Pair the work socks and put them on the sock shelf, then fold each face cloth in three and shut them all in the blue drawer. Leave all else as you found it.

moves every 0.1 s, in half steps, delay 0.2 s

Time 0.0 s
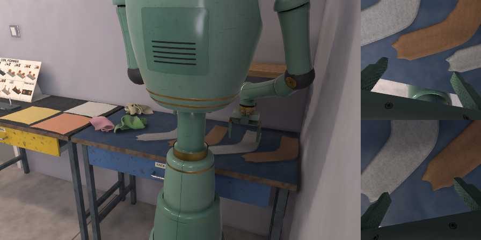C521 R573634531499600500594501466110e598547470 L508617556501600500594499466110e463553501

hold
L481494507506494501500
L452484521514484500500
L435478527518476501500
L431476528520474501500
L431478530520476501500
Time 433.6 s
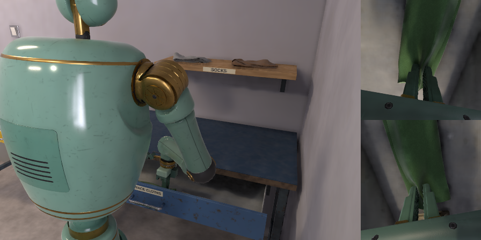C521 R486684499493600498537505593010e519615435 L446685517504600496463497407009e377615495

R500510500 L500508498
R498510500 L500510500
R500510498 L500510500
hold
hold
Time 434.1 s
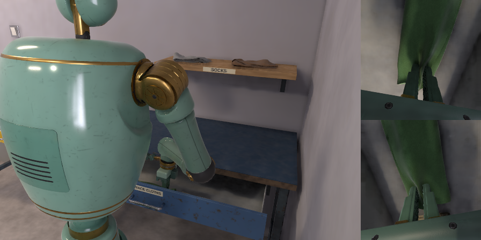C521 R486686499493600498537505593010e518615435 L446686517504600495463497407009e377615495

hold
R500502500500498500506 L498504500500500500506
hold
hold
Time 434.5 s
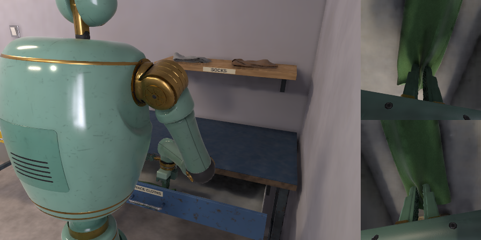C521 R486687499493600498537505593009e518615435 L446687517504600495463497407013e377615495

hold
R500502498500500498506 L500500500500500500506
L500502502
R500502500500500500506 L500502500500500500506
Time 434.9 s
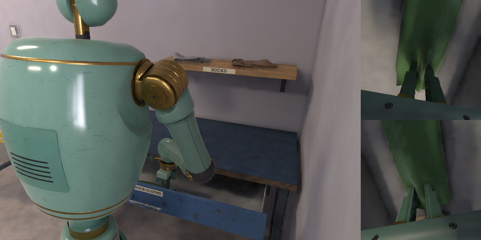C521 R486687499493600498536504593021e518615435 L446687517504600495463497407021e377616495

hold
R500500500500500500505 L500502500500500500506
hold
R500502500500500500506 L500502500500500500506
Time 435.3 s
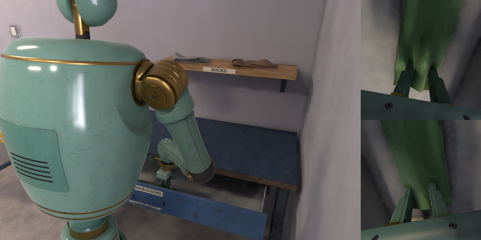C521 R486687499493600498536504593032e518615435 L446687517504600495463497407033e377616495

hold
R500502500500500500506 L500502500500500500506
hold
R500502500500500500506 L500502500502500500506
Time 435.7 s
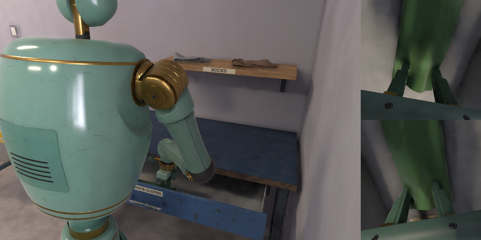C521 R486687499493600498536504593044e518615435 L446688517504600495463497407044e377616495

hold
R500502498
hold
R500502500 L500502500
hold
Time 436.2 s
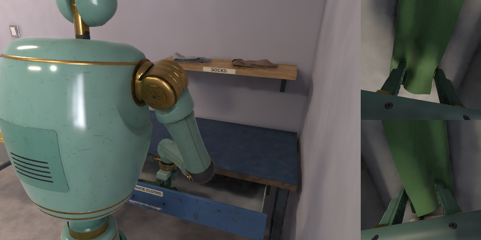C521 R486688499493600498536504593050e518615435 L446688517504600496463498407050e377616495

hold
R500492500 L500492498
R500482500 L500482498
R500478500 L500478500
R500474500 L500474500
R500464500 L500464500
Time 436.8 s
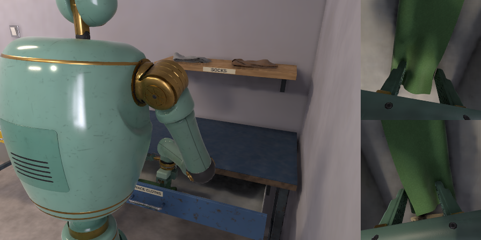C521 R486686499493600498536504593050e518615435 L446686517504600496463498407050e377616495

R500454500 L500454500
R500450500 L500450500
R500452500 L500454500
R500470500 L500472500
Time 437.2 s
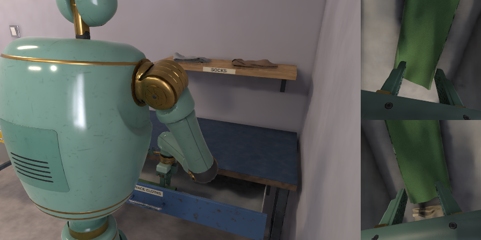C521 R486678499493600498536504593050e520614435 L446678517504600496463498407050e375615496

hold
hold
hold
R498516500502500498493 L498516498500500500493
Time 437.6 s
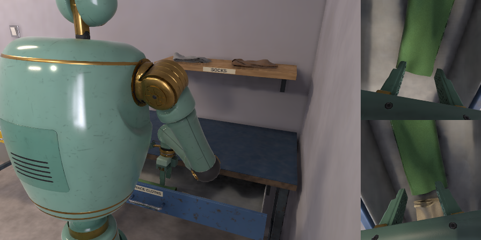C521 R486671499493600498536504593050e522614435 L446672517504600496463498407050e375615497

R498534498 L497532495
R501542496502500498500 L495536495502500500495
R501540496505500497500 L496534497
R498532498 L498530500
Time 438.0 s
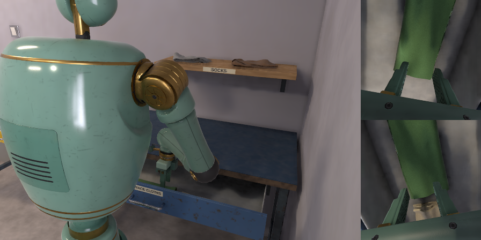C521 R486676499494600499537503593043e521614435 L445677516504600496463498407040e375615496

R498524500 L498526500
R500522500500500500503 L498524500
R500520498 L500522498
R500512498502500500496 L500512498
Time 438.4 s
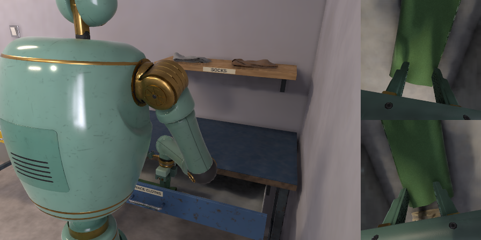C521 R486683498496600501537501593043e519615434 L445683516504600497463498407040e375615495

hold
hold
hold
hold
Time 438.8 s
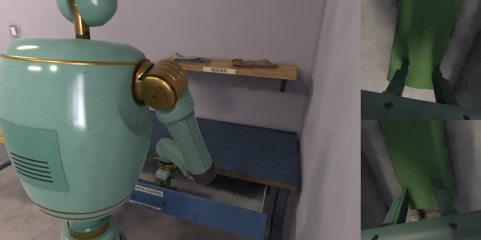C521 R486686498495600501537501593041e519615434 L445686516504600497463499407040e376616494

hold
R500500500 L500500500
R500502500 L500502500
R498504500 L500504500
R498504500 L500504500
R500504500 L500504498
R500504500 L500504498
